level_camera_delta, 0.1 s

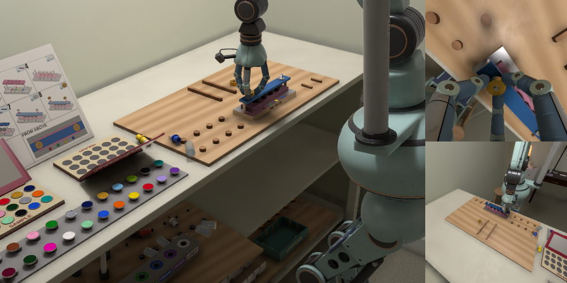R 99 692 1497, 0 100 0, 28 0 96, 22, tips 0 -19 147, 18 7 147, -14 12 146. Base. Camera 779, -1 50 87, 100 1 0

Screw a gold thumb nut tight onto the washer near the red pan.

R499500500500555500484t500509496i486498494m506488495 B500500500
